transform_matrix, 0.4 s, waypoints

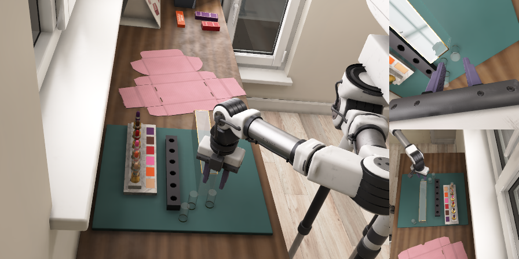R 589 71 910, 1 1 -100, -90 43 0, 36. Base. Camera 803 848 1723, -14 -76 -63, -99 7 13
matrix: -0.426 -0.905 0.010 0.589 -0.905 0.426 0.013 0.071 -0.016 -0.003 -1.000 0.910; gripper: 0.036
base: 0.000 0.000 0.000

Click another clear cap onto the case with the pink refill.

matrix: -0.410 -0.912 0.010 0.587 -0.912 0.410 0.013 0.073 -0.016 -0.004 -1.000 0.857
